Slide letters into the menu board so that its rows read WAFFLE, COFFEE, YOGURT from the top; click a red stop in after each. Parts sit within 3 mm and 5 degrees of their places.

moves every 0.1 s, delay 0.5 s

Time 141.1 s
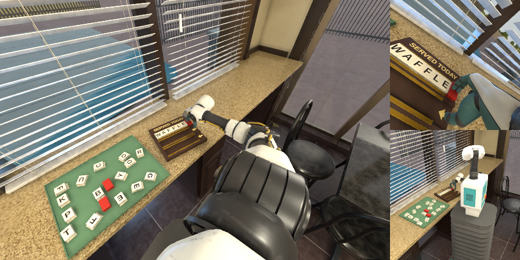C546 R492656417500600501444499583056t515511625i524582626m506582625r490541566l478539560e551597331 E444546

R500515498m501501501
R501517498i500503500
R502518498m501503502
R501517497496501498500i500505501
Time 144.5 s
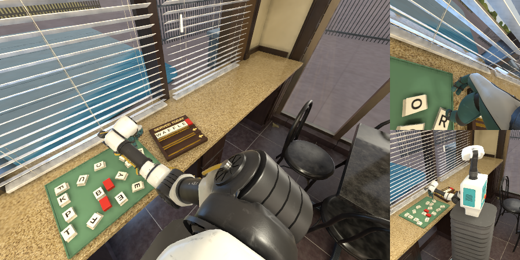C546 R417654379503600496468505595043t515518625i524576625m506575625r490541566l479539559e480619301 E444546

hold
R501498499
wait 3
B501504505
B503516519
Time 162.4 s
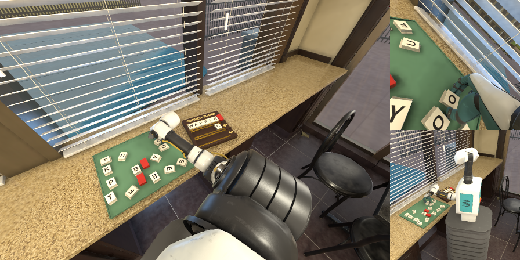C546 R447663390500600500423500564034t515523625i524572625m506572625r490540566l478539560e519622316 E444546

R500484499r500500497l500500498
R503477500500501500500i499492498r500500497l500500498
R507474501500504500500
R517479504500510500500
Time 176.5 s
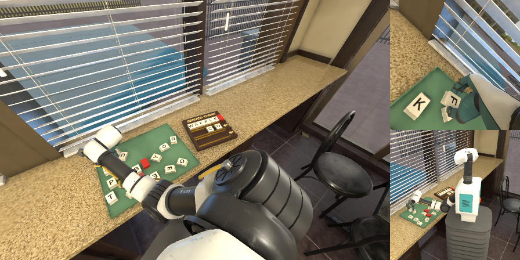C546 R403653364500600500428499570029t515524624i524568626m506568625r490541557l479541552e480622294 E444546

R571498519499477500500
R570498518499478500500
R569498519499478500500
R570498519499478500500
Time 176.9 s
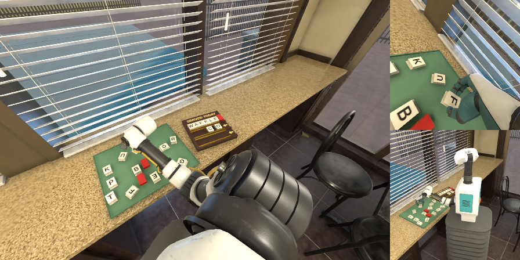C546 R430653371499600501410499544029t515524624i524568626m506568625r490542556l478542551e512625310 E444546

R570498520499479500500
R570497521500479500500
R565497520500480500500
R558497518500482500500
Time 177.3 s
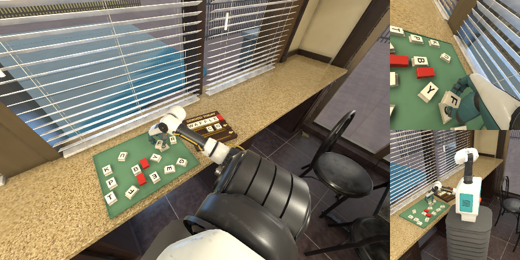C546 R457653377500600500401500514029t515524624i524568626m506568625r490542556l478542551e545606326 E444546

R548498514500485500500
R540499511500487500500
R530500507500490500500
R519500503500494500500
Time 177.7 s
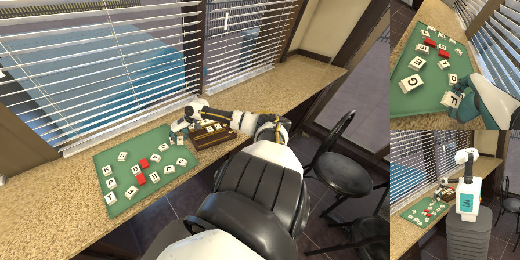C546 R484653384500600500401500485029t515524624i524568626m506568625r490542556l478542551e560577336 E444546

R508499501500497499500t500518495r499501500
R503498499500499499500
hold
hold
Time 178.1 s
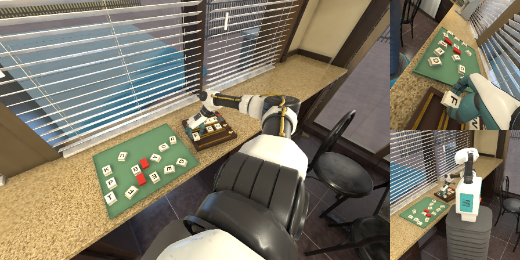C546 R502653390500600500406500465029t515524624i524568626m506568625r490542556l478542551e560573338 E444546

hold
B499498500
B498494500
B496489500
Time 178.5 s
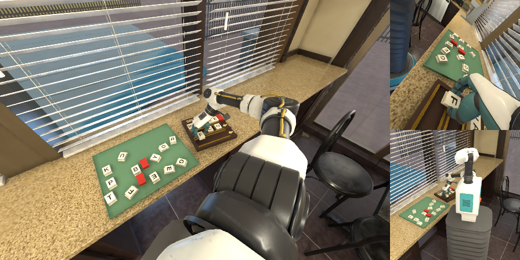C546 R505653391500600500408500462029t514525624i524568626m506568625r490543556l478542551e560573338 E444546

R501499500t503517496 B494483500
B492477500
B490472500
B488469500
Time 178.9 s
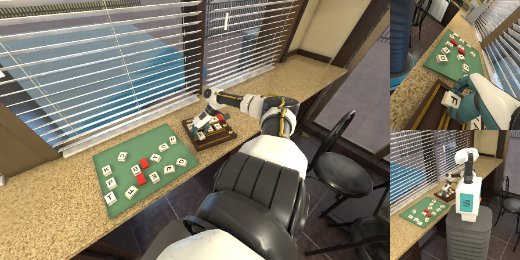C546 R506653391500600500408500462029t514525624i524568626m506568625r490543556l478542551e560573338 E444546

B487466500
B487465500
B487464500
B487463500
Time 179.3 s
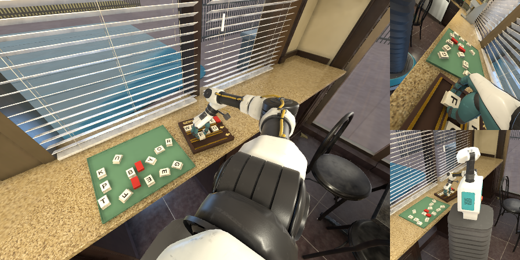C546 R506653391500600500408500462029t515524624i524568626m506568625r490543556l478542551e560574338 E444546

B487464500
B487466500
B488468501
B490473501
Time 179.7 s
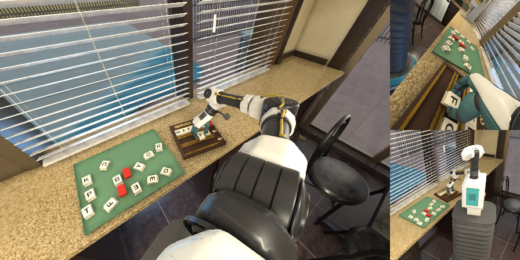C546 R505653391500600500408500462029t515524624i524568626m506568625r490543556l478542551e559574338 E444546

B492477500
B493482500
B495487500
B498493500
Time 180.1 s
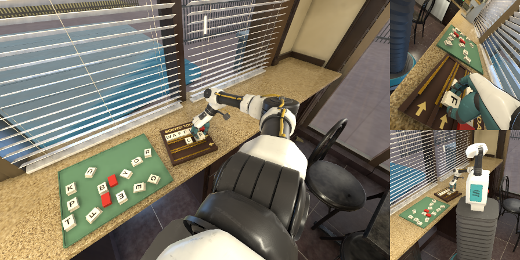C546 R505653390500600500408500462029t515524624i524568626m506568625r490543556l478542551e559573337 E444546

hold
hold
hold
hold
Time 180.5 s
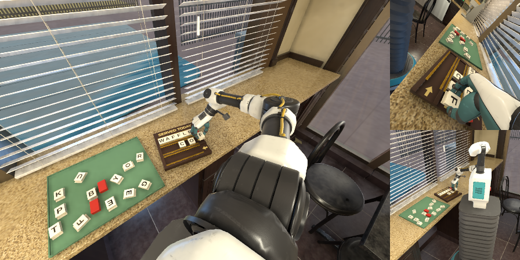C546 R505653390500600500408500462029t515524624i524568626m506568625r490543556l478542551e559573337 E444546

hold
R501501499
R499503498
R499505498499500500500
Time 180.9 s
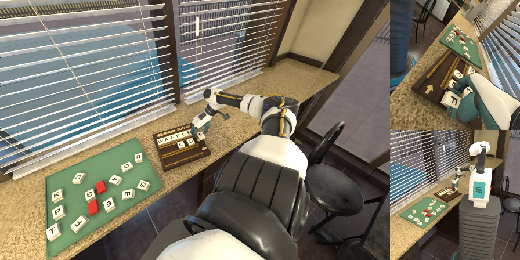C546 R505653390500600500408500462029t515524624i524568626m506568625r490543556l478542551e560573338 E444546

R499506498
R499506498
R499505498
hold
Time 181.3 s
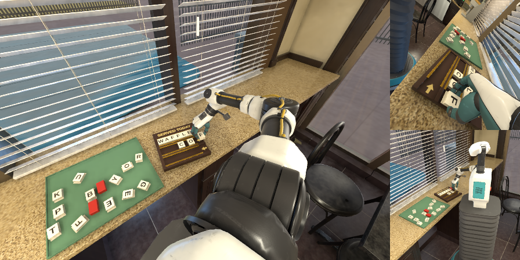C546 R505654391500600500408500462029t515524624i524568626m506568625r490543556l478542551e559575337 E444546

hold
hold
hold
hold
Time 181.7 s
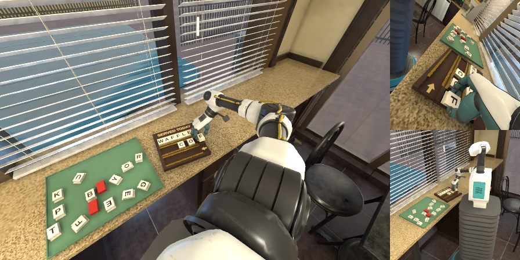C546 R505657390500600499408500462029t515524624i524568626m506568625r490543556l478542551e558579336 E444546

R499499499t501517495m500493498
R499500499
R499502498
R500504498
R500504498
R500503499
hold
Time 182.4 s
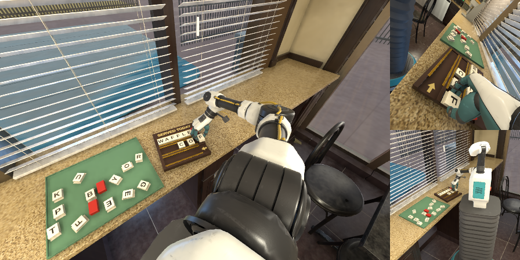C546 R505658390500600499408500462029t514525624i524568626m506569625r490543556l478542551e558580336 E444546

hold
hold
Rt501513497i499493498m500494498
Rt500504499i500498499m500498499
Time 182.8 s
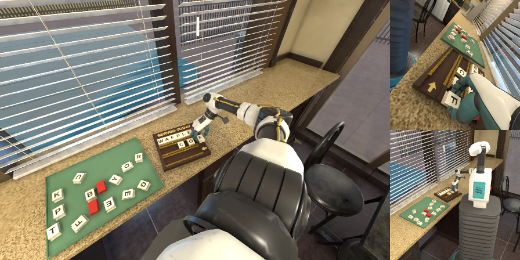C546 R505660390500600499408500462029t514525624i524568626m506569626r490543556l478542551e557583336 E444546

Rt500499500i500501500m500501500
Rt500497500i500503500m500503500
Rt500496500i500505500m500505500
Rt501494500i500507500m500506500r500500503l500499504
Rt501497500i500504500r500499504l500499503
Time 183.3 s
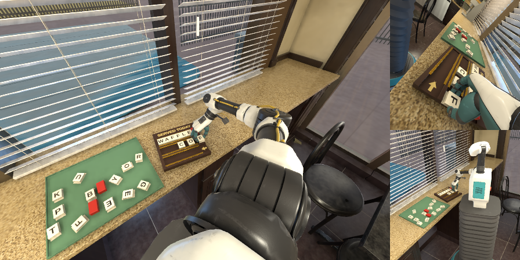C546 R505660390500600499408500462029t514524624i524568625m506569626r490543556l478542551e557583336 E444546

Rm500502500r500498507l501498506
Rr500499504l500499503
R499497498r500501503l500500503
R497497497r500500502l500500502
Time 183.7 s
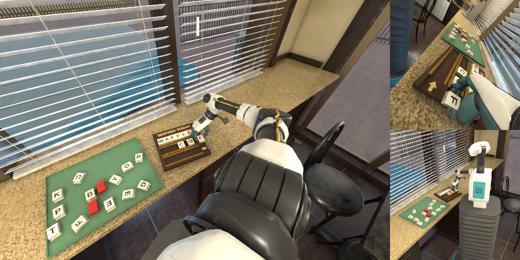C546 R505660390500600499408500462037t514520624i524573625m506573626r490543556l478542551e557583336 E444546

R493497495r500500502l501499502
R488498493l501500501
R482498491r500499501l501500501
R479498490r500499501
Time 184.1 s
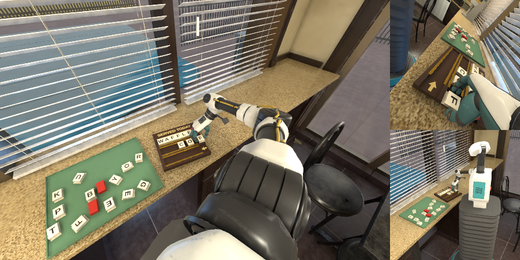C546 R505660390500600499408500462043t515518624i524576625m506576626r490541563l478539557e557583336 E444546

R477498489
R478498490r500500501
R481498491
R485497492
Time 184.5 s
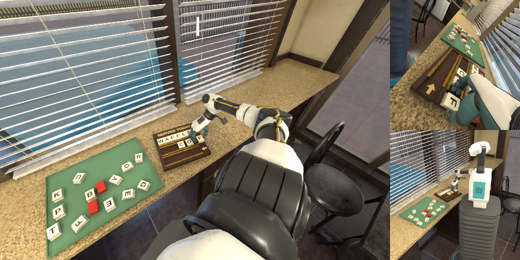C546 R502660389500600499408500462043t515518624i524576625m506576626r490541565l479539559e557583335 E444546

R490491494
R494485497
R495482497500502500500
R491483496500504500500
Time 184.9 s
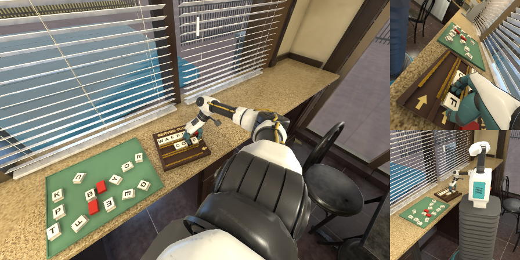C546 R494660386500600499408500462043t515518624i524576625m506576626r490540566l479539560e555587334 E444546

R480489491500509500500
R467494488500514500500
R453498483500520500500
R443499480500524500500
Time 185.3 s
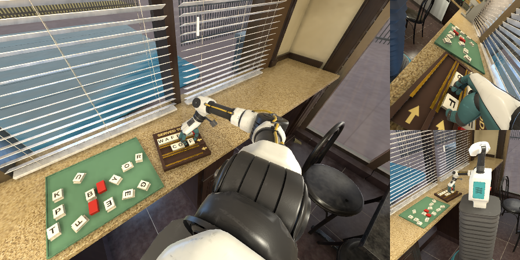C546 R490656384500600499408500462043t515518624i524576625m506576626r490540566l479539560e557584335 E444546

R436499478501527500500
R434499478501528500500
R434498478501529500500
R436498479501528500500
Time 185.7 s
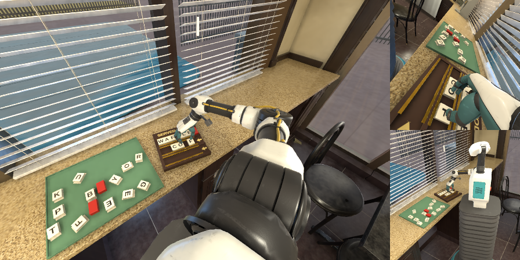C546 R481653381500600499403500475043t515518624i524576625m506576626r490540566l479539560e556587334 E444546

R437499479501527500500
R437499478501527500500
R436500477500528500500
R435500477500528499500
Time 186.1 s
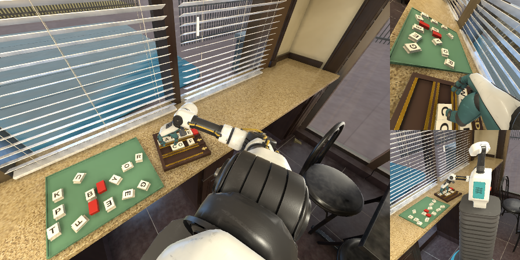C546 R457653374500600499400500510043t515518624i524576625m506576626r490540566l479539560e540612322 E444546

R437501477500527499500
R444501479501524499500
R453502482501520499500
R468502488501514499500
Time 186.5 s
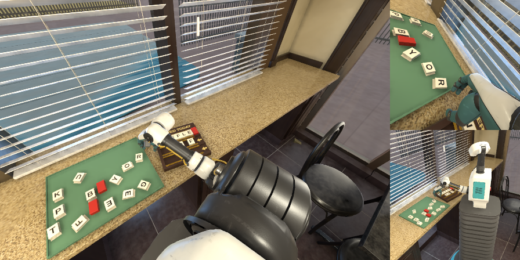C546 R433653367499600500411499545043t515518624i524576625m506576626r490540566l479539560e507628303 E444546

R481501492501508500500
R492500496
R498499497500501500500
hold
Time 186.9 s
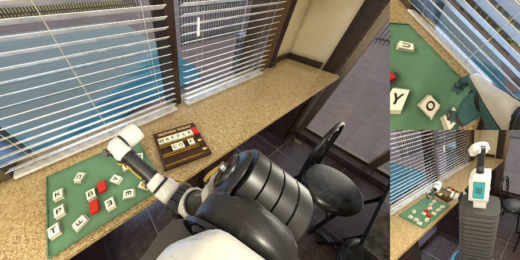C546 R411653359500600499432500573043t515518624i524576625m506576626r490540566l479539560e481625288 E444546

hold
hold
hold
hold
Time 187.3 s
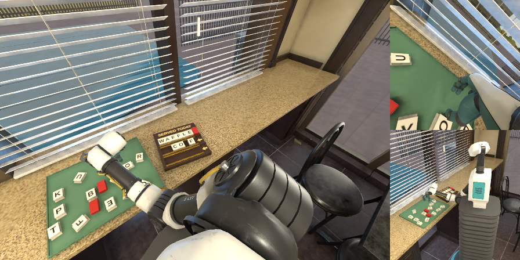C546 R403654357500600500439500580043t515518624i524576625m506576626r490540566l479539560e476623286 E444546

R501499499
hold
hold
R500499499
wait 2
B498501503
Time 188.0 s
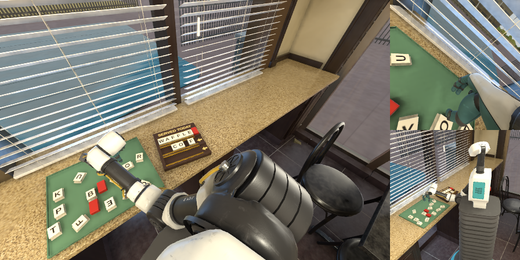C546 R404654357500600500440500580043t515518624i524576625m506576626r490540566l479539560e476623286 E444546

B491505513
B480512530
B469518547
B461522559
B455524567
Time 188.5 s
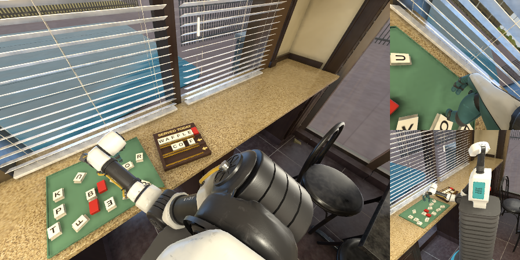C546 R404655357500600500440500580043t515518624i524576625m506576626r490540566l479539560e476623285 E444546

B454525568
B457523564
B463520555
B472515542
